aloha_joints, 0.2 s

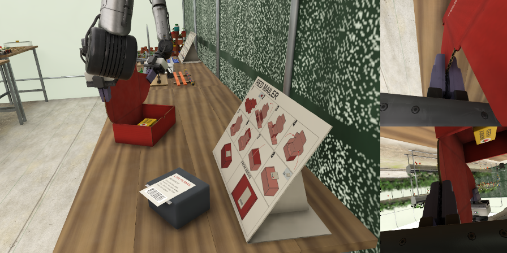R joints 18 68 -111 106 -96 -33 -53, 126 -291 985, 44 62 -65, -81 58 0, 2. L joints 9 22 -67 109 21 -83 -23, 235 21 998, -1 -17 -99, -100 2 0, 2. Torso joints 681. Base. Camera -61 983 1277, 1 -92 -39, -100 1 -4
[0.162, 0.392, -1.175, 1.906, 0.366, -1.444, -0.398, 0.02, 0.319, 1.179, -1.945, 1.855, -1.671, -0.578, -0.922, 0.02, 0.681, 0.000, 0.000, 0.000]

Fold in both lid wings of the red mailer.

[0.039, 0.358, -1.100, 1.935, 0.216, -1.460, -0.119, 0.00, 0.172, 1.102, -1.895, 1.899, -1.373, -0.875, -1.049, 0.00, 0.682, 0.000, 0.000, -0.001]
